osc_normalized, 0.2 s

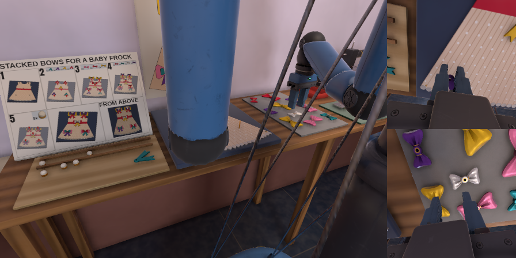R 360 -333 61, 0 0 -100, 0 -100 0, 37. L 379 124 68, -1 0 -100, -3 -100 0, 14. Base. Camera -182 334 389, 80 -33 -50, -39 -92 -1

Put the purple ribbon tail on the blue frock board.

[0.000, 0.000, 0.000, 0.000, 0.000, 0.000, 0.22, -0.016, -0.067, -0.018, 0.000, 0.000, 0.000, 1.00, 0.000, 0.000, 0.000]
